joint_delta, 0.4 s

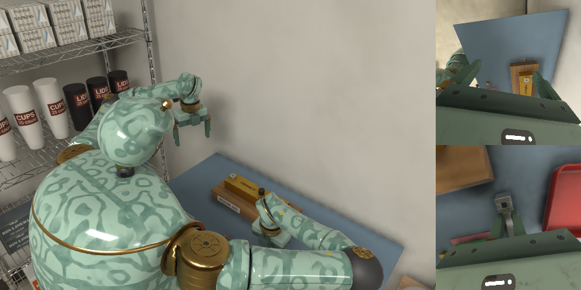R joints 90 51 -102 126 -140 91 51, 408 -202 868, 13 0 -99, 0 -100 0, 17. L joints 104 43 -74 102 150 -138 3, 480 213 1091, 1 0 -100, 94 -34 1, 110. Torso joints 301. Base. Camera -195 -528 1714, 62 56 -55, 67 -74 -1

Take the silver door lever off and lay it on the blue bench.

R497500499500497499502526 L501500500500501500500500 B500500500
